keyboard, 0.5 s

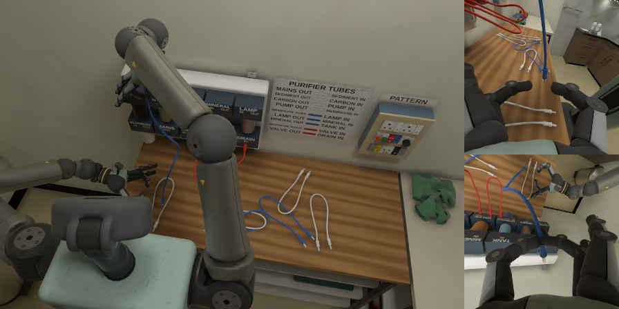R -238 757 711, -25 97 6, -95 -23 -18, 0, tips 0 -10 129, 23 78 145, 0 8 131, -23 77 146. L -295 1154 618, 94 25 -24, -21 -14 -97, 28, tips 0 23 129, 23 -102 129, 0 -22 131, -23 -102 129. Base. Camera 1329, 1 83 56, 100 -2 0

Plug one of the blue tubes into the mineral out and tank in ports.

L> d30 f8 s15 k4 e1 j1
